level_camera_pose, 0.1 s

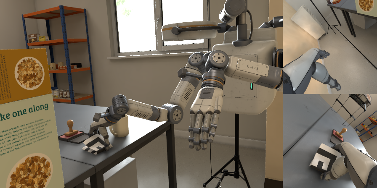R -203 373 971, -10 99 11, -78 -15 61, 83, tips 15 -1 124, 21 96 126, 4 97 126, -12 95 121, -28 98 106. L 150 245 641, 0 100 0, 54 0 84, 96, tips 15 12 123, 21 -106 124, 4 -106 125, -13 -107 122, -28 -104 102. Camera 1136, -1 17 98, 100 7 0
R449593493490599511422485561083t500500500i500500500m500500500r500500500l500500500 L538561410500600500554500584096t500500500i500500500m500500500r500500500l500500500

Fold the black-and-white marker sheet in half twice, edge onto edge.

R450594492493599508422490562076t500503500i500497500m500496500r500497500l500496501
